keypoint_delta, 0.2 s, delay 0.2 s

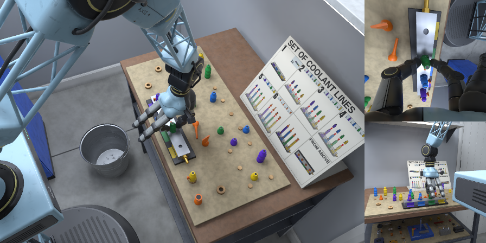R -31 876 574, -14 99 -6, -91 -15 -39, 19, tips 0 -22 176, 30 125 157, 0 21 179, -30 124 157. Base. Camera 957, 0 83 56, 100 0 0

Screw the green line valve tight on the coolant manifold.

R500500500483497493517503507t500527487i500493506m500459477r500492507 B500500500
